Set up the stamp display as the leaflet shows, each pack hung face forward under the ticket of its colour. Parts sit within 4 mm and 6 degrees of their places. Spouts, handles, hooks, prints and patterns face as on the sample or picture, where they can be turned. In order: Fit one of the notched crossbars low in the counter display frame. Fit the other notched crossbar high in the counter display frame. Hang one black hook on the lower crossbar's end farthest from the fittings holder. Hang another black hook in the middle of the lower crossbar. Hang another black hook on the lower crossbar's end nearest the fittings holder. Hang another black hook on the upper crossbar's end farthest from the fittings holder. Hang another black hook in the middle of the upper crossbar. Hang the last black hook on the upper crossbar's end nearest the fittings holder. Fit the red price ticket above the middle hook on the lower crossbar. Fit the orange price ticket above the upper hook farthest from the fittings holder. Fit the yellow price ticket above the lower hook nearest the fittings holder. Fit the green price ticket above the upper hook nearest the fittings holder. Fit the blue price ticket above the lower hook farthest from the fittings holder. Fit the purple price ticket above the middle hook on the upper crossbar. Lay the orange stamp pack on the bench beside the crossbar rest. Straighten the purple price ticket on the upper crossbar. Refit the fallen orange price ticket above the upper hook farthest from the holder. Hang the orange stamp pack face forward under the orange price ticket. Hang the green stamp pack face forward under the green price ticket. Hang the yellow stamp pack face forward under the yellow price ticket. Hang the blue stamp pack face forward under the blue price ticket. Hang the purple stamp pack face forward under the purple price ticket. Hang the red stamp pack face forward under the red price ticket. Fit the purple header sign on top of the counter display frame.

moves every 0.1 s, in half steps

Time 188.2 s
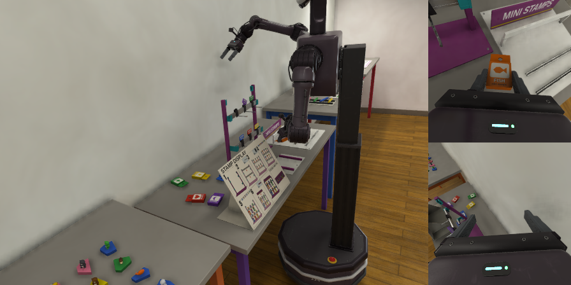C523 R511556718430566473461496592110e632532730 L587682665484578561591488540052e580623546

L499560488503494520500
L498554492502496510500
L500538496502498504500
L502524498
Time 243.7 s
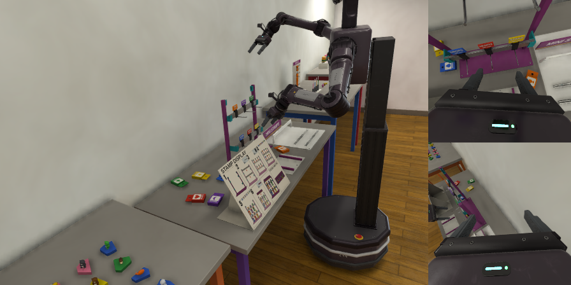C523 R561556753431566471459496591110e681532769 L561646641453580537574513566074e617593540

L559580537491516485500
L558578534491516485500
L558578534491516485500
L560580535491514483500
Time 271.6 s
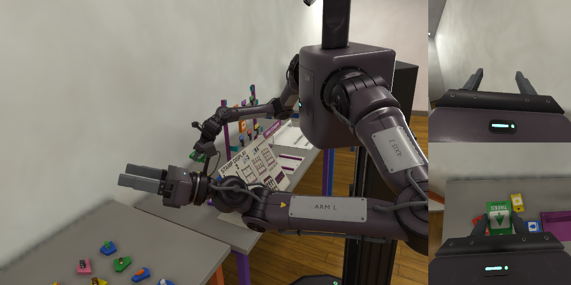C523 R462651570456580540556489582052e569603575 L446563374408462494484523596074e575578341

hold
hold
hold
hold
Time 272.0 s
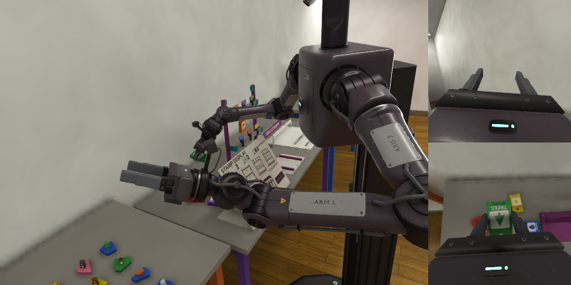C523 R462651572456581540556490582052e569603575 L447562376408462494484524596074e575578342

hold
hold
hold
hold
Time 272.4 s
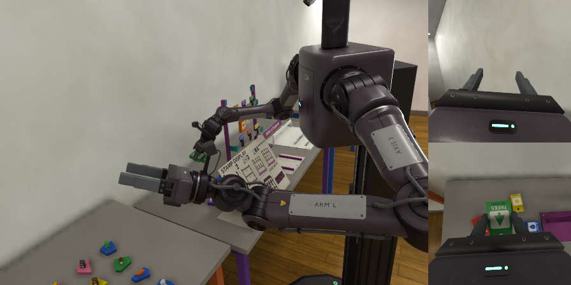C523 R462651571456580540556490582052e569603575 L446562375408462494484523596074e575578341

hold
R503502501 L503502501
R502512499e496514498 L502514499e498518501
R502528499e496532498 L503528498e498534501
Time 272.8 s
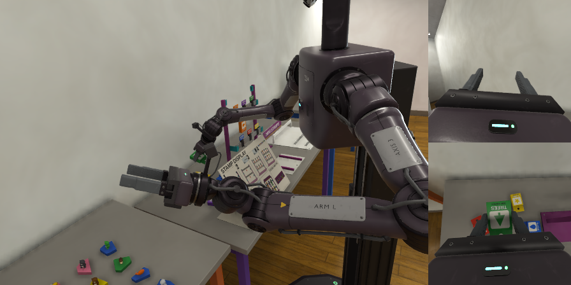C523 R462654571456580540556490582052e569604575 L446565375408462494484523596074e575579341

R502542499e496540500 L503542501e499548503
R501548502e497538502 L503548501e499552505
R501544502e497538502 L503544501e498548504
R503540501e497540499 L503538501e498544501
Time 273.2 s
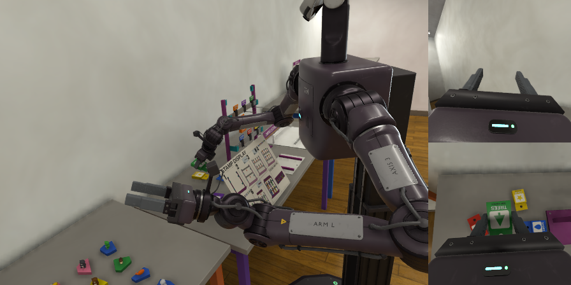C523 R462664571456580540556490582052e569612575 L446575375408462494484523596074e575589342

R502530499e497544495 L504528500e497538499
R502514499e496534493 L504514500e496524498
hold
hold
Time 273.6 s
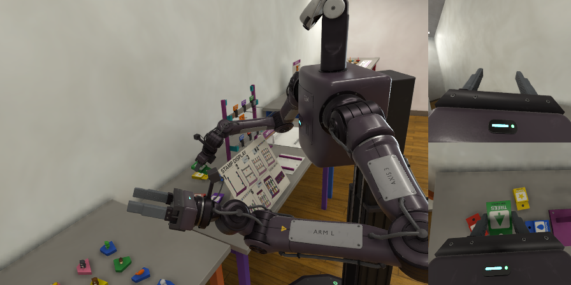C523 R462667571456580540556490582052e569619575 L446578375408462494484523596074e575594341

hold
hold
R514472515505490497500
R524442530513478495500
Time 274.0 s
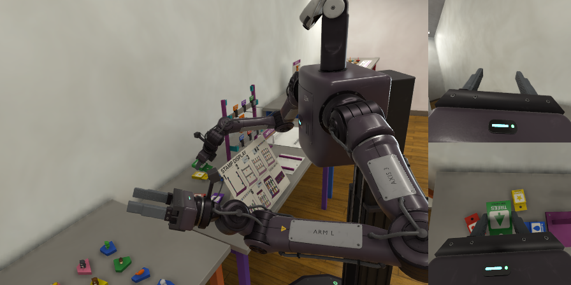C523 R463663573455580540551487585052e570618575 L446578375408462494484523596074e575594341

R532426539517472493500
R536424542517470493500e518482519
R539424542518468492500
R540426541519468493500
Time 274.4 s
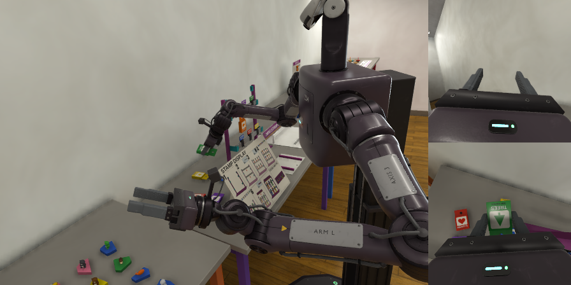C523 R471646582450577539529472592052e575614580 L446578375408462494484523596074e575594341

R544432539519468493500
R547436542521470492500e547436545
R549438541522470494500e558432540
R550442534520468495500
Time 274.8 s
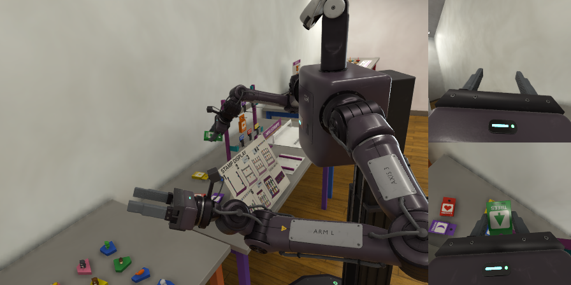C523 R481633591444573538505457590052e587602589 L446578375408462494484523596074e575594341

R551448533520468495500
R555452535521470497500e570508478
R558456536523472496500e572506477
R561460534524472498500e572504469
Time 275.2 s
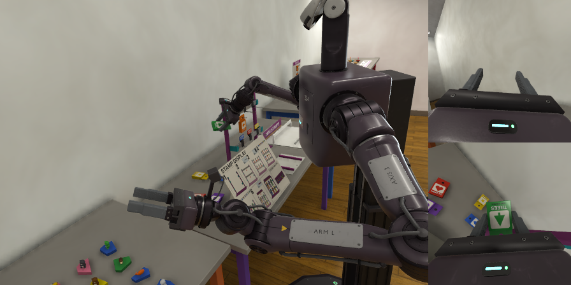C523 R493623598437569536483443580052e603603584 L446578375408462494484523596074e575594341

R563464533522470499500e579506461
R566468531524470498500e573516451
R570474529525472499500e563526438
R569480527525472499500e557528435
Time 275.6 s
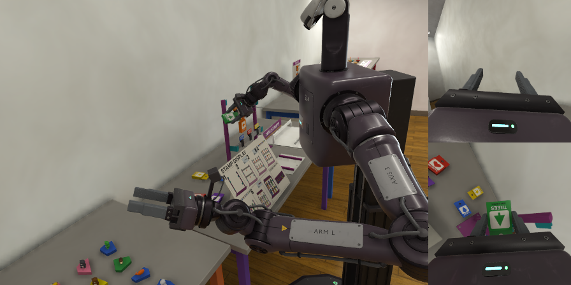C523 R508617605430564533466430563052e619606573 L447578375408462494484523596074e575594341

R567486528527472498500e547520438
R565492532526472497500e542512445
R561496534528474496500
R560500535529476495500
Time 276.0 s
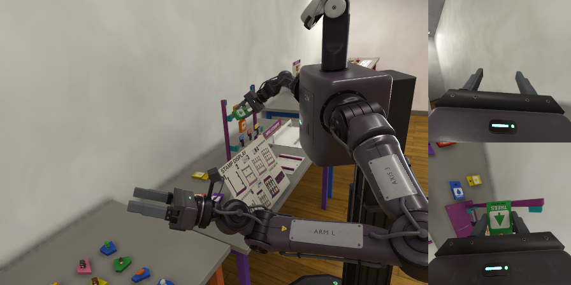C523 R521615612426559531453421539052e628609561 L447578375408462494484523596074e574594341

R557502534530478492500e515512466
R552504534530478492500e510510473
R549508536530480492500
R547510537532480491500
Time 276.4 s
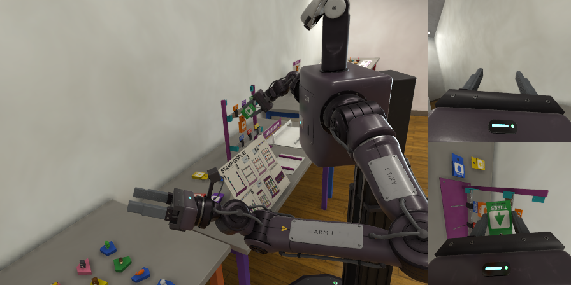C523 R531616619424557531445418516052e632611554 L446578375408462494484523596074e574594341

R544510537531482489500
R543512538531482489500
R542514536533484490500e504502484
R539514535533484490500e491518484
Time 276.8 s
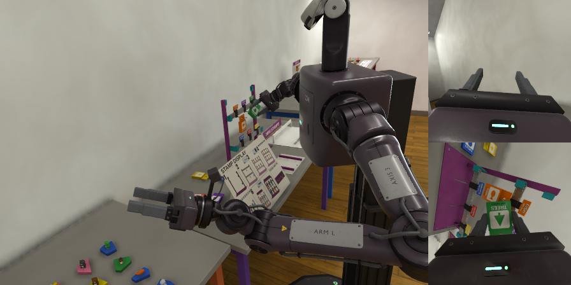C523 R541619627424555535438423488052e635610550 L447578375408462494484523596074e574594341

R536514537533484490500e491516489
R536516537532484488500e501504490
R536516537532486488500e508496491
R535516535533486490500
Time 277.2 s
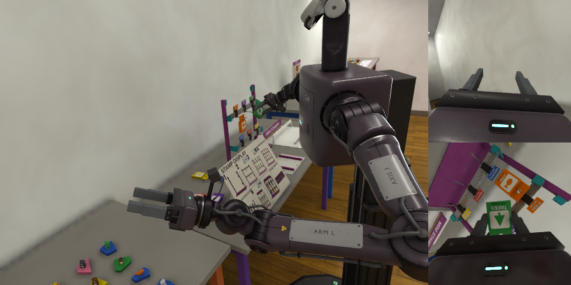C523 R549623636424552540435436459052e635611548 L446578375408462494484523596074e574594342

R532516535535486489500
R530516536535486489500e494508494
R531518537535488489500e485520497
R529520538532488488500e490512499
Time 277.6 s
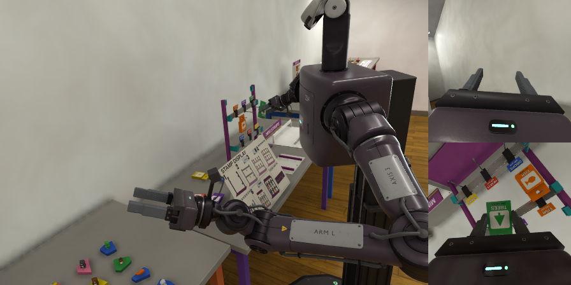C523 R555627644425548545435456438052e634613546 L446578375408462494484523596074e574594342

R528520537532488488500
R528518537535488489500
R528520537535488489500
R527520538535488489500
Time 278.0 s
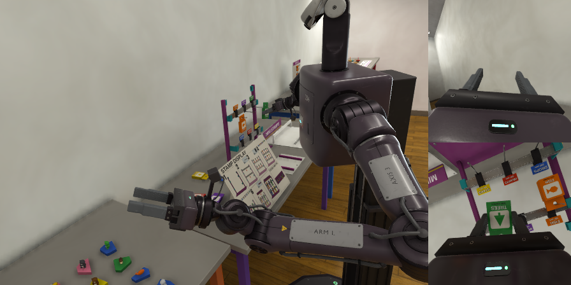C523 R561632653424542549439479424052e634612547 L447578375408462494484523596074e574594342

R523520540533490490500
R517520541529492490500
R499514538521494492500
R484506532514496496500
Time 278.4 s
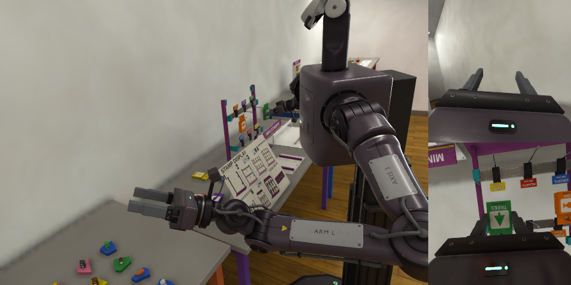C523 R562636661423537552443499418052e634610551 L447578375408462494484523596074e574594342

R485502518
hold
hold
R503498498500500500500
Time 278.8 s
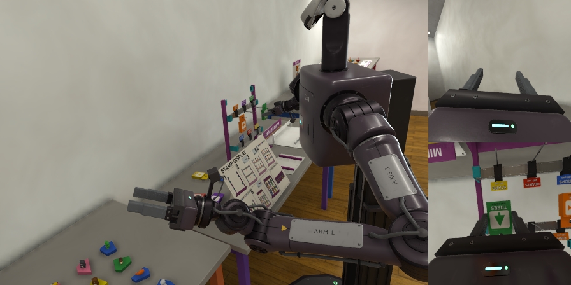C523 R561636663423536553443500418052e632611553 L446578375408462494484523596074e574594342

hold
R500498500
R492500502
R481504507
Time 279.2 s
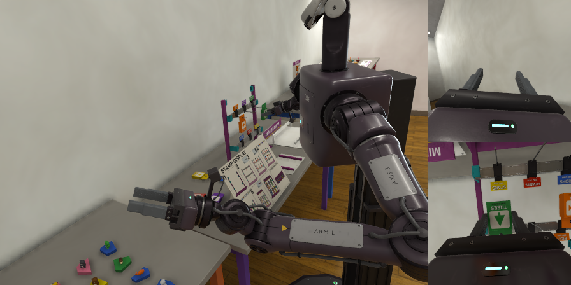C523 R559636663423536553444500417052e632611554 L447578375408462494484523596074e574594342

R477504511
R479502515e482508517
R477502516
R477502516
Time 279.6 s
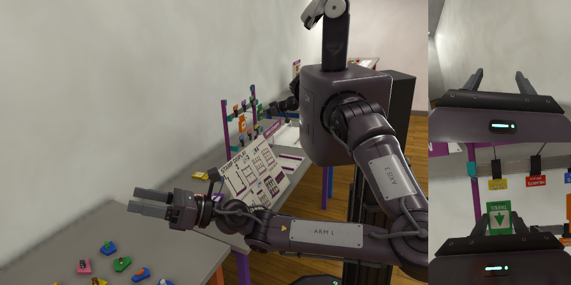C523 R554637667423536553444500417052e628612558 L446578375408462494484523596074e574594342

R482502513
R489504509
R495502503
hold
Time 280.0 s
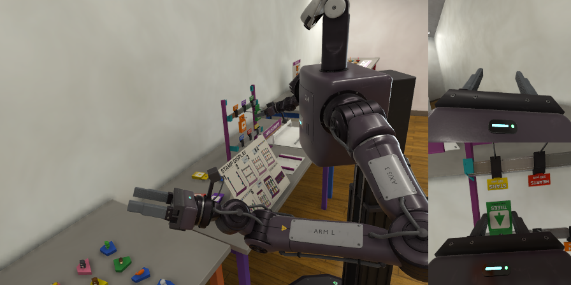C523 R551638669423536553444500417052e626612560 L446578375408462494484523596074e574594341

hold
hold
R502498499500500500521
hold
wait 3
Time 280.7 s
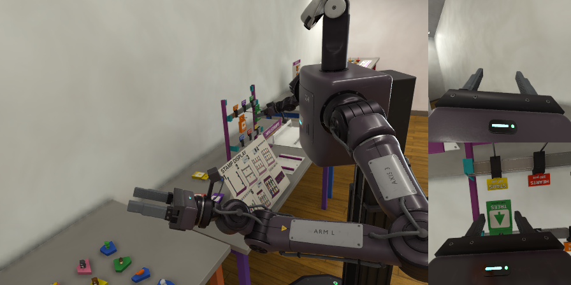C523 R551638669423537553444500417073e626612560 L446578375408462494484523596074e574594342

hold
hold
hold
hold
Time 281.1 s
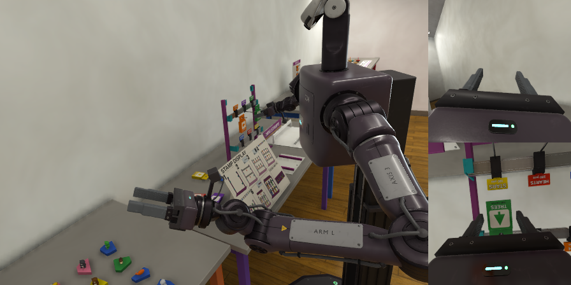C523 R551638669423537553444500417073e626612560 L446578375408462494484523596074e574594342

hold
R528486481 L489498481504498500500
R551472461500498500500 L476498463509496499500
R546462443495494503500 L475498457509496499500
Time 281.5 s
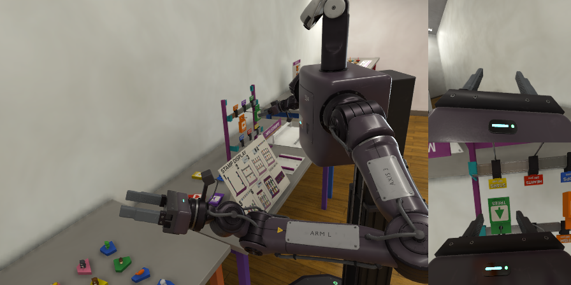C523 R558634663423537552444499417073e630611556 L443578371408463490482520596074e573596342

R523456431489488504500 L480498461507496500500
R494452418482482506500e522488478 L490498478
R468450410478478506500e512494488 L497500495
R454452409476476507500e495508499 L500498500
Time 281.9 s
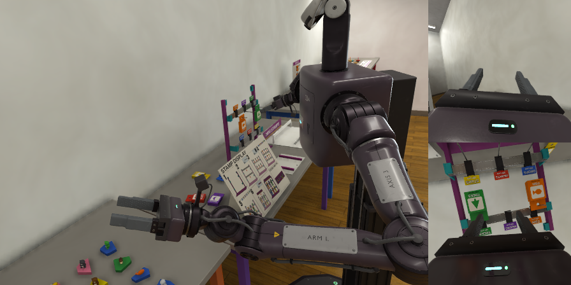C523 R555624645415540536456486411073e636609551 L440578367408463488481517597074e572597343

R447454408476476507500e487512505
R440456412480478505500e489506509
R433460416483480503500e489504513
R426466420487482501500e493498516
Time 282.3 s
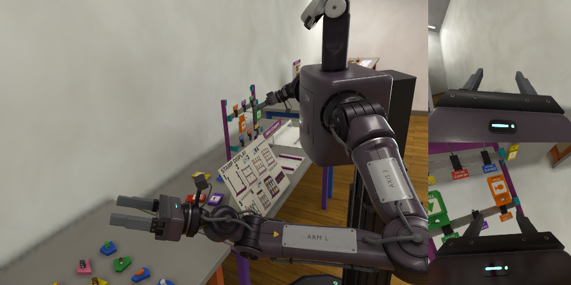C523 R541615626410541516470472409073e633611552 L440578367408463488481517597074e572597343

R422472425488484500500e492496518
R419478432493486500500
R416482435495490499500
R415486441498492497500
